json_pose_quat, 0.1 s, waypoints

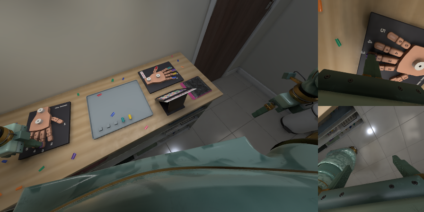R 236 -523 132, 0 0 -100, 0 -100 0, 110. L 331 509 45, 0 0 -100, 98 20 0, 0. Base. Camera 133 -14 549, 48 -10 -87, -21 -98 0
{"right": {"position": [0.236, -0.523, 0.132], "rotation": [0.000, -1.000, 0.000, 0.000], "gripper": 0.110}, "left": {"position": [0.331, 0.509, 0.045], "rotation": [0.000, -0.634, -0.773, 0.001], "gripper": 0.000}, "base": [0.000, 0.000, 0.000]}

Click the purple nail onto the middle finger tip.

{"left": {"position": [0.332, 0.509, 0.039], "rotation": [0.002, -0.636, -0.772, -0.002]}, "base": [0.000, 0.000, -0.001]}
